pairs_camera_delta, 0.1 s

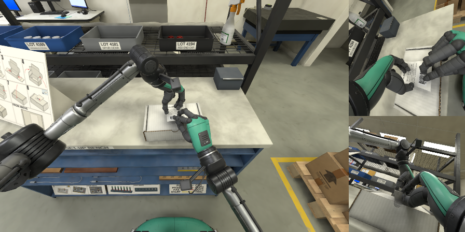R 12 9 461, -52 -38 76, -2 -89 -45, 3, tips 14 34 123, 23 50 126, 6 54 124, -10 43 56, -22 41 51. L -8 -29 514, -10 73 67, -74 40 -55, 37, tips 15 -20 124, 23 -72 125, 6 -73 125, -10 -40 66, -21 -40 59. Base. Head 0 42. Camera 643, 0 -68 -74

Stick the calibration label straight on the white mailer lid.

R: position x=+0 y=-1 z=+1 rotation rx=-0.1 ry=+0.0 rz=+0.0 grip=+21 thumb thumb_x=+1 thumb_y=-10 thumb_z=+1 index index_x=+0 index_y=+13 index_z=+1 middle middle_x=+0 middle_y=+8 middle_z=+0 ring ring_x=+0 ring_y=-2 ring_z=+6 little little_x=+0 little_y=-2 little_z=+5 | L: position x=-2 y=+6 z=+6 rotation rx=-1.0 ry=-0.7 rz=+0.5 grip=+6 thumb thumb_x=+0 thumb_y=+1 thumb_z=+0 index index_x=+1 index_y=-6 index_z=+1 middle middle_x=+0 middle_y=-3 middle_z=+1 ring ring_x=+0 ring_y=+0 ring_z=+0 little little_x=+0 little_y=+0 little_z=+0 | base forward=+0 left=+0 turn_left=+0.0 | head pan=+0.1 tilt=+0.0
